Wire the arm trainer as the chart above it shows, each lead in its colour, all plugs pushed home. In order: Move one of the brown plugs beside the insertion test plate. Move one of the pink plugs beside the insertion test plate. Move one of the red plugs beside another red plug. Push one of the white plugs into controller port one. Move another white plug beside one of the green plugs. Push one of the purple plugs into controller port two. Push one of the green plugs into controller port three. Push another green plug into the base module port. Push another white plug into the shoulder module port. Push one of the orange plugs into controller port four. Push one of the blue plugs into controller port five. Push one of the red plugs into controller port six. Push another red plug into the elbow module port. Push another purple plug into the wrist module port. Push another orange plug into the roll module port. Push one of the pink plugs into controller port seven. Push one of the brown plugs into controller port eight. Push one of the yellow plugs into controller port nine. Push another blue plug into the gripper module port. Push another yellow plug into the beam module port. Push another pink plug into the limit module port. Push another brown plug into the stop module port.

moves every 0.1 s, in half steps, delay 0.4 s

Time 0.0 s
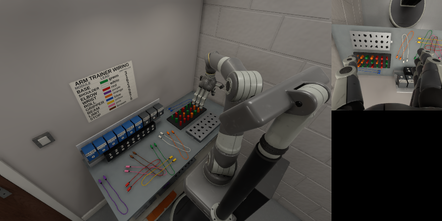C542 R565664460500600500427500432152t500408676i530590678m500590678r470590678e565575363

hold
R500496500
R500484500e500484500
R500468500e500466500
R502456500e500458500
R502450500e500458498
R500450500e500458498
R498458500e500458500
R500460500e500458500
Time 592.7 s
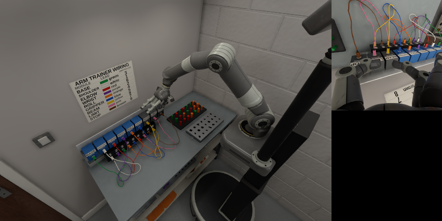C542 R478688462467593486431466436025t500474658i530624657m500523660r470625657e556571410

R418506449508500483500
R429504456507500487500
R435502461505500489500
R444502466503500492500
R455504473501500494500
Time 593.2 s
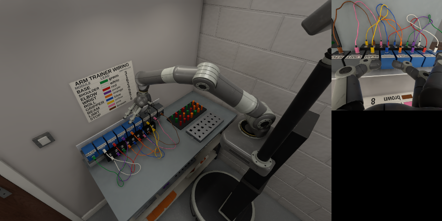C542 R453687446489599495428488432025t500474658i530624657m500523660r470625657e540589399

R472502483
R491500495500500500500
hold
R500498500
hold
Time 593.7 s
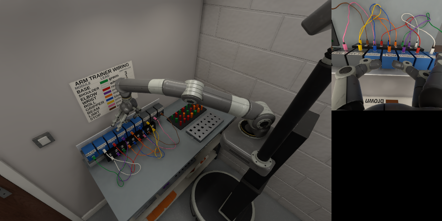C542 R436688436500600500427500432025t500474658i530624657m500523660r470625657e529610403

hold
hold
hold
hold
hold
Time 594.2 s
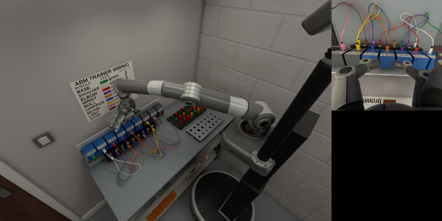C542 R435688435500600500427500432025t500474658i530624657m500523660r470625657e528612404

hold
hold
hold
hold
hold
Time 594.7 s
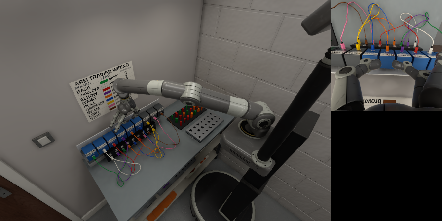C542 R435688435500600500427500432025t500474658i530624657m500523660r470625657e528612404

hold
hold
hold
hold
hold
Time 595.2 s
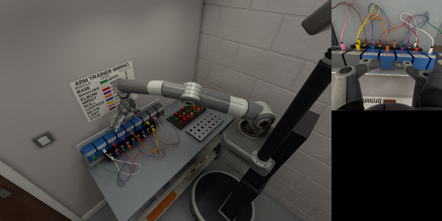C542 R435688435500600500427500432025t500474658i530624657m500523660r470625657e528612404

done
